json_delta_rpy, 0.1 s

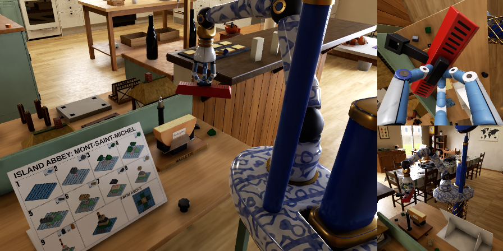R 530 118 1094, -1 0 -100, -89 46 1, 14, tips 0 -24 147, 8 8 143, -7 8 143. Base. Camera -546 583 1573, 81 -30 -51, -34 -94 2

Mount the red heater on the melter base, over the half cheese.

{"arm": {"position": {"x": -3.7, "y": 21.2, "z": 3.7}, "rotation": {"roll": 0.2, "pitch": 0.1, "yaw": 9.4}, "grip": 0.00}}
